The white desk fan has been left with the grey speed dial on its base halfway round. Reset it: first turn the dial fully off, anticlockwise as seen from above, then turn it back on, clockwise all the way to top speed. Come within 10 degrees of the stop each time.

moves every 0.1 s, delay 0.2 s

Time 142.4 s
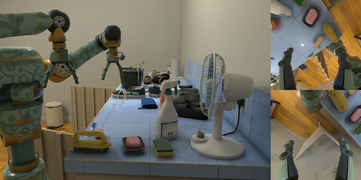C512 R449528413500600500576500565083t500451596i500549597e391495390 L481532476500600500424500435083t500550596i500451597e463497536

R498499500 L498499500
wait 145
R498501500 L498501501
R498506500e505516496 L499505501e504510499
R499512500e508529494 L499511500e506520499
R499517500e508535494 L499517499e506526498
R499521500e508537494 L498522500e506529499
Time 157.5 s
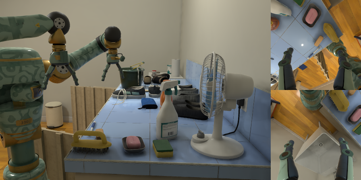C512 R449530413500600500576500565083t500450596i500549597e391497389 L482534476500600500424500435083t500550596i500451597e463499536

R498526500e507539494 L498526501e507532500
R498524500e506534495 L498523501e506529499
R498519500e505528497 L498519500e504524498
R498518501e505526498 L498518500e504523498
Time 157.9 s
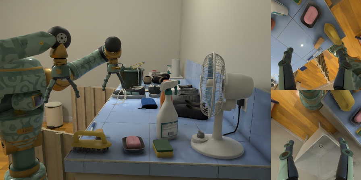C512 R449541413500600500576500565083t500450596i500549597e394513386 L482545476500600500424500435083t500550596i500451597e466512536

R498518500e505525498 L499518501e504523498
R499517500e504524498 L499517501e503522498
R498517500e505524499 L498517500e503522498
R498518500e505526498 L498518500e504524498
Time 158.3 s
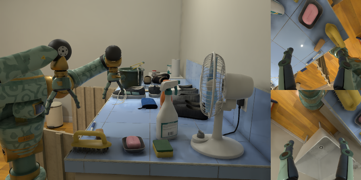C512 R449549413500600500576500565083t500450596i500549597e396525385 L482553476500600500424500435083t500550596i500451597e467522536

R499518500e505525498 L498518501e504524498
R499517501e505523499 L498517501e503522498
R498517501e504523498 L498517501e503523498
R498518500e504525498 L498518501e504525498
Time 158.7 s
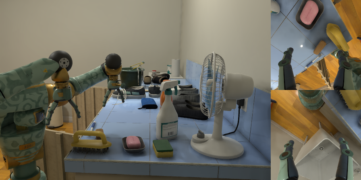C512 R449557413500600500576500565083t500450596i500549597e398535384 L482561476500600500424500435083t500550596i500451597e468533536

R498518500e505525498 L499517501e504524497
R498517500e505525498 L499517500e504524497
R498518500e505526498 L498518501e504525497
R498516501e505523499 L498516501e504524498
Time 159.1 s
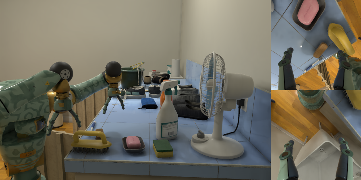C512 R449565413500600500576500565083t500450596i500549597e400546383 L482569476500600500424500435083t500550596i500451597e470543535

R498510501e504516500 L498511501e503520497
R498504501 Le503513497
hold
hold
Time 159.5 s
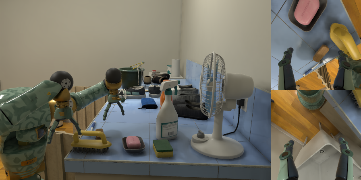C512 R449571413500600500576500565083t500450596i500549597e401555382 L482575476500600500424500435083t500550596i500451597e471553535

hold
hold
hold
hold
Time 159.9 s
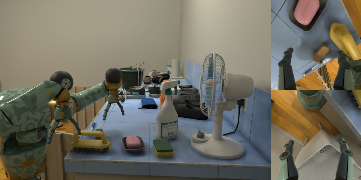C512 R449570413500600500576500565083t500450596i500549597e401555382 L482575476500600500424500435083t500550596i500451597e471554534

hold
hold
hold
R498499500
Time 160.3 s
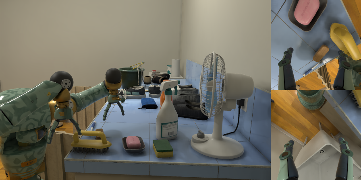C512 R449571413500600500576500565083t500450596i500549597e401555382 L482575476500600500424500435083t500550596i500451597e471554534

hold
hold
hold
hold
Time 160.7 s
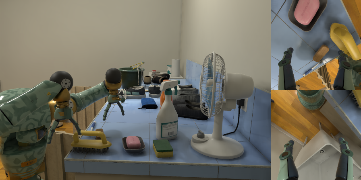C512 R449570413500600500576500565083t500450596i500549597e401555382 L482575476500600500424500435083t500550596i500451597e471554534

hold
hold
hold
hold
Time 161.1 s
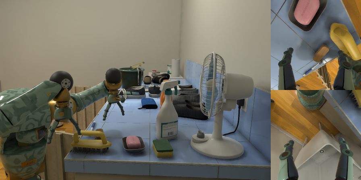C512 R449570413500600500576500565083t500450596i500549597e401555382 L482575476500600500424500435083t500550596i500451597e471554534

hold
hold
hold
hold
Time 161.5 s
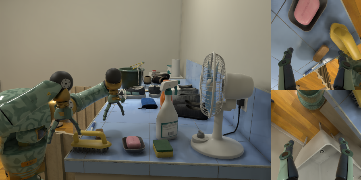C512 R449570413500600500576500565083t500450596i500549597e401555382 L482575476500600500424500435083t500550596i500451597e471554534

hold
hold
hold
hold
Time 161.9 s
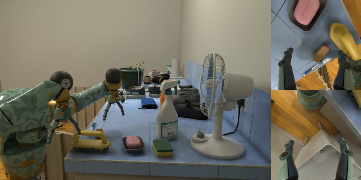C512 R449570413500600500576500565083t500450596i500549597e401555382 L482575476500600500424500435083t500550596i500451597e471554534

hold
hold
hold
hold
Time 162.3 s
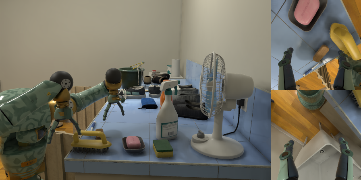C512 R449570413500600500576500565083t500450596i500549597e401555382 L482575476500600500424500435083t500550596i500451597e471554534

hold
hold
hold
hold
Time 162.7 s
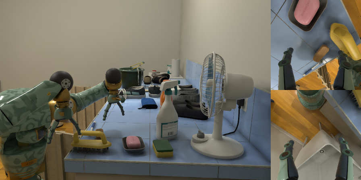C512 R449570413500600500576500565083t500450596i500549597e401555382 L482575476500600500424500435083t500550596i500451597e471554534

hold
hold
hold
hold
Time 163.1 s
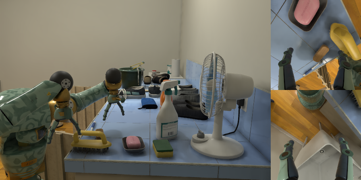C512 R449570413500600500576500565083t500450596i500549597e401555382 L482575476500600500424500435083t500550596i500451597e471554534

hold
hold
hold
hold
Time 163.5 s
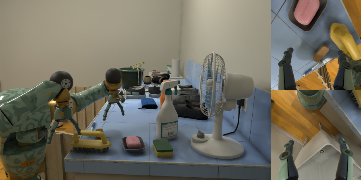C512 R449570413500600500576500565083t500450596i500549597e401555382 L482575476500600500424500435083t500550596i500451597e471554534

hold
hold
hold
hold
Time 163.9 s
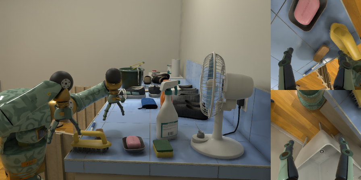C512 R449571413500600500576500565083t500450596i500549597e401555382 L482575476500600500424500435083t500550596i500451597e471554534

hold
hold
hold
hold
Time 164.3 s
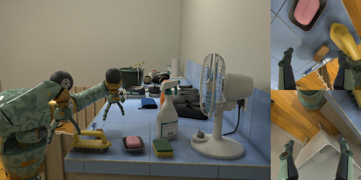C512 R449571413500600500576500565083t500450596i500549597e401555382 L482575476500600500424500435083t500550596i500451597e471554534

L499499500500499499500t500499500i500501500
L506496495499495496500t500490500i500512500e499489497
L516493488498491491500t500488500e496476494
L527493483498486486500t500489500i500511500e497470488
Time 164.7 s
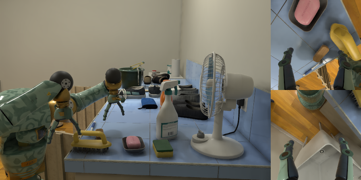C512 R449570413500600500576500565083t500450596i500549597e401555382 L482575476501600500425501434083t500549596i500451597e471554534

L535493481497482483500t500492499i500510499e499470483
L540495483496480482500t500493500i500510500
L543498485496480481500i500504500e505483480
L544501488497480481500t500495500i500504500e507487479
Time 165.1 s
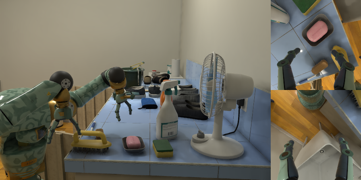C512 R449570413500600500576500565083t500450596i500549597e401555382 L496572468522598499443512418059t500535596i500466597e470542530

L544503491497480481500t500501500i500508499
L544505493496480481500t500489499i500526494
L544507495496480481500t500499500i500501500
L544508496497480482500t500498500
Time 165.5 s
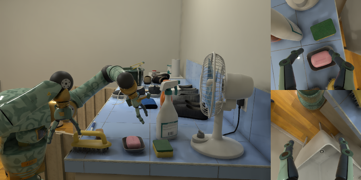C512 R449571413500600500576500565083t500450596i500549597e401555382 L516573463548588505475519405047t500531597i500473596e472536521

L544510498497480482500i500487502
L544512500496480481500
L543513502496480481500
L542514504497480481500
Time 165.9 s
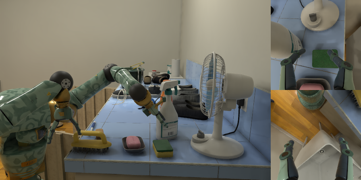C512 R449571413500600500576500565083t500450596i500549597e401555382 L536577462566573518510516402044t500528597i500474597e476533510

L541514505497480482500
L533512506497484485500
L522509505498489489500
L510504504499494494500
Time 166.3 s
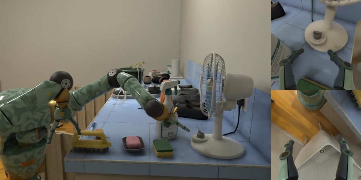C512 R449571413500600500576500565083t500450596i500549597e401555382 L555583464575555536541505409045t500528597i500472597e482537495

hold
hold
L498499500
hold
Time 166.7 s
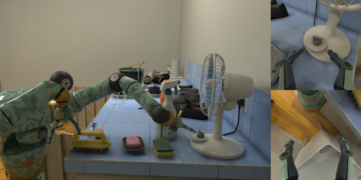C512 R449570413500600500576500565083t500450596i500549597e401555382 L560585465576550541548500412045t500528597i500472597e485540489

hold
hold
hold
hold
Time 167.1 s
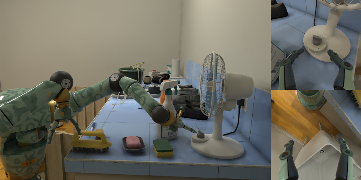C512 R449571413500600500576500565083t500450596i500549597e401555382 L560585465576550541548500412045t500528597i500472597e485540489

hold
hold
hold
hold
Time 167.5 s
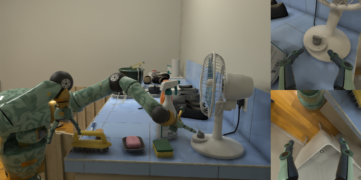C512 R449571413500600500576500565083t500450596i500549597e401555382 L560585465576550541548500412045t500528597i500472597e485540489

hold
hold
hold
hold
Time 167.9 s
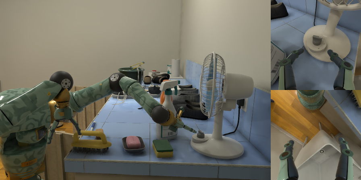C512 R449571413500600500576500565083t500450596i500549597e401555382 L560585465576550541548500412045t500528597i500472597e485540489

hold
hold
hold
hold
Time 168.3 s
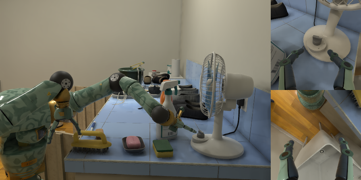C512 R449571413500600500576500565083t500450596i500549597e401555382 L560585465576550541548500412045t500528597i500472597e485540489

hold
hold
hold
hold
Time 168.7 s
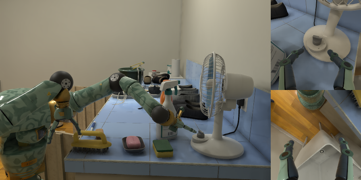C512 R449571413500600500576500565083t500450596i500549597e401555382 L560585465576550541548500412045t500528597i500472597e485540489

hold
hold
hold
hold
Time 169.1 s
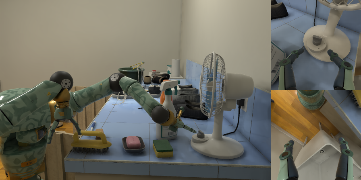C512 R449571413500600500576500565083t500450596i500549597e401555382 L560585465576550541548500412045t500528597i500472597e485540489

hold
hold
hold
hold
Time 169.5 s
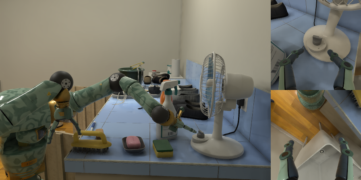C512 R449571413500600500576500565083t500450596i500549597e401555382 L560585465576550541548500412045t500528597i500472597e485540489

hold
hold
hold
hold
